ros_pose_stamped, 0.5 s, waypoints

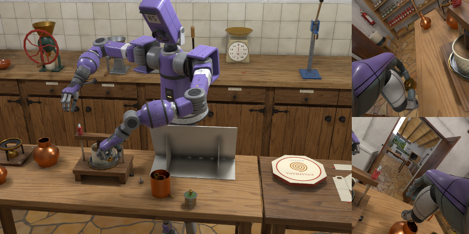R 449 -330 1102, 43 15 -89, 86 24 46, 32, tips 15 23 125, 24 70 126, 6 70 125, -10 40 66. L 590 78 1008, 1 -1 -100, -75 67 -1, 14, tips 17 -26 107, 18 -66 108, 6 -45 63, -10 -43 56. Base. Camera 1653 1230 1959, -72 -54 -43, -59 81 -2
right_pose: {position: {x: 0.4493, y: -0.3299, z: 1.1017}, orientation: {x: 0.584, y: 0.777, z: 0.195, w: 0.131}}
right_gripper: {position: 0.0322}
right_thumb: {thumb_x: 0.0153, thumb_y: 0.0232, thumb_z: 0.1245}
right_index: {index_x: 0.0237, index_y: 0.0704, index_z: 0.1255}
right_middle: {middle_x: 0.0061, middle_y: 0.0704, middle_z: 0.1254}
right_ring: {ring_x: -0.0103, ring_y: 0.0405, ring_z: 0.0660}
left_pose: {position: {x: 0.5899, y: 0.0781, z: 1.0085}, orientation: {x: -0.408, y: 0.913, z: -0.004, w: 0.002}}
left_gripper: {position: 0.0143}
left_thumb: {thumb_x: 0.0171, thumb_y: -0.0262, thumb_z: 0.1067}
left_index: {index_x: 0.0179, index_y: -0.0660, index_z: 0.1082}
left_middle: {middle_x: 0.0063, middle_y: -0.0450, middle_z: 0.0630}
left_ring: {ring_x: -0.0100, ring_y: -0.0426, ring_z: 0.0557}
base: {forward: 0.0000, left: 0.0000, turn_left: 0.000}

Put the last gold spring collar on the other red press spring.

right_pose: {position: {x: 0.4495, y: -0.3300, z: 1.1013}, orientation: {x: 0.584, y: 0.777, z: 0.195, w: 0.130}}
right_gripper: {position: 0.0325}
right_thumb: {thumb_x: 0.0155, thumb_y: 0.0239, thumb_z: 0.1245}
right_index: {index_x: 0.0236, index_y: 0.0708, index_z: 0.1255}
right_middle: {middle_x: 0.0061, middle_y: 0.0707, middle_z: 0.1253}
right_ring: {ring_x: -0.0103, ring_y: 0.0406, ring_z: 0.0655}
left_pose: {position: {x: 0.5562, y: -0.0878, z: 1.0954}, orientation: {x: -0.292, y: 0.956, z: -0.009, w: 0.004}}
left_gripper: {position: 0.0000}
left_thumb: {thumb_x: 0.0171, thumb_y: -0.0326, thumb_z: 0.1042}
left_index: {index_x: 0.0184, index_y: -0.0570, index_z: 0.1043}
left_ring: {ring_x: -0.0100, ring_y: -0.0426, ring_z: 0.0556}
base: {forward: -0.0001, left: 0.0000, turn_left: 0.000}
